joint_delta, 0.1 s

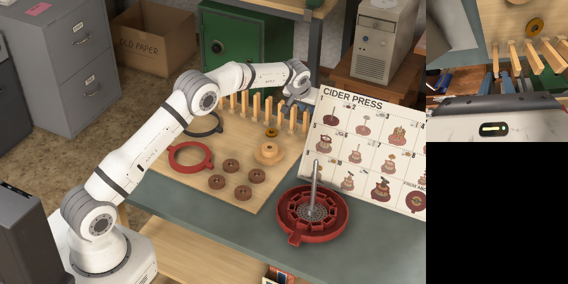R joints 20 56 56 13 42 -26, 830 -246 126, 46 -1 -89, 2 100 0, 23. Torso joints 447. Base. Camera -603 -826 1303, 63 42 -65, 52 -85 -5

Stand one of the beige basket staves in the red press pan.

R501504506503489495500 B500500500
